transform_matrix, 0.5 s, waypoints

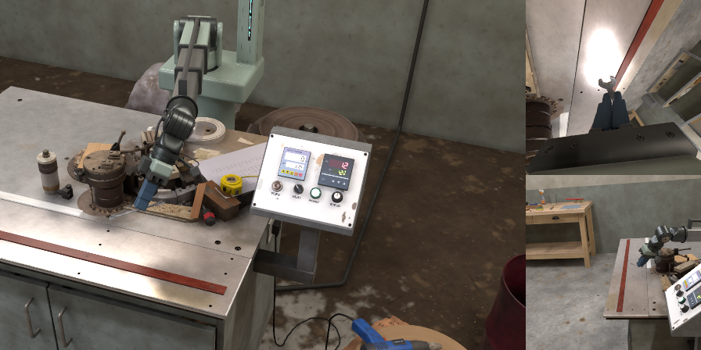R 1026 216 945, 52 -26 -81, 78 53 33, 7. Camera 2164 794 1912, -80 -19 -57, -27 96 6
matrix: -0.339 0.783 0.522 1.026 0.809 0.526 -0.263 0.216 -0.480 0.333 -0.812 0.945; gripper: 0.007

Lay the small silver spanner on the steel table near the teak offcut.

matrix: -0.451 0.817 0.359 1.051 0.642 0.576 -0.506 0.262 -0.620 0.003 -0.784 0.855; gripper: 0.000
